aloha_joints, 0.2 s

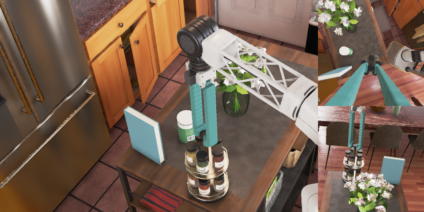R joints -36 5 78 0 97 -77, 559 357 307, 1 0 -100, -92 -39 0, 33. Torso joints 175. Camera -420 527 1450, 71 -2 -70, -14 -98 -11
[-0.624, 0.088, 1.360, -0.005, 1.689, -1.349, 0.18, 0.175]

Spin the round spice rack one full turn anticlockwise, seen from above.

[-0.624, 0.089, 1.366, -0.005, 1.682, -1.566, 0.00, 0.175]
